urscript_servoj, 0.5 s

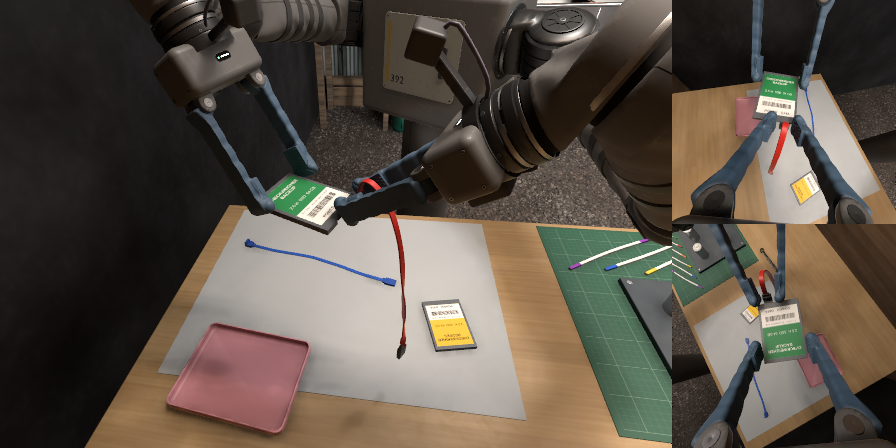R joints 101 -1 -73 45 -106 110 -84, 611 124 336, -9 49 -87, 98 18 0, 68. L joints 67 44 -29 88 -115 117 -77, 579 213 332, 13 -75 -65, -98 -17 0, 24. Camera 834 414 573, -56 -52 -65, -65 76 -4
servoj([1.7631, -0.0117, -1.2787, 0.7939, -1.8461, 1.9262, -1.4748]) # right
rq_move(115) # right
servoj([1.1667, 0.7747, -0.5064, 1.5426, -2.0014, 2.0454, -1.3444]) # left
rq_move(207) # left

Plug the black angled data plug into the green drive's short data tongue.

servoj([1.7628, -0.0103, -1.2779, 0.7951, -1.8460, 1.9257, -1.4741]) # right
rq_move(135) # right
servoj([0.9215, 0.7362, -0.2490, 1.5633, -1.8522, 1.9047, -1.3639]) # left
